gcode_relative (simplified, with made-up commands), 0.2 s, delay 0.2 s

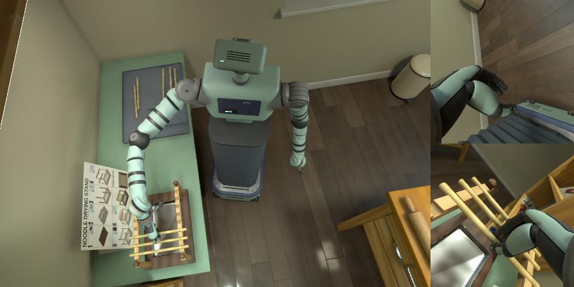R 630 -314 1043, 0 1 -100, 94 34 0, 11, tips 14 25 105, 18 50 105, 3 49 105. L 40 354 555, 5 -40 -92, 79 -55 28, 30, tips 13 -18 104, 17 -61 105, 3 -60 105. Base. Camera 723 39 2300, -40 -11 -91, -12 99 -6

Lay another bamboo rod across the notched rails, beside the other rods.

T1 G91 G1 X-10.1 Y-12.2 Z23.7 A-3.7 B1.5 C1.4 S24.1
T1 M100 (thumb) -1.1 0.4 -1.0
T1 M100 (index) 0.0 1.1 0.0
T1 M100 (middle) 0.0 1.5 0.0
T2 G91 G1 X0.0 Y0.0 Z0.0 A0.0 B0.0 C0.0 S29.7
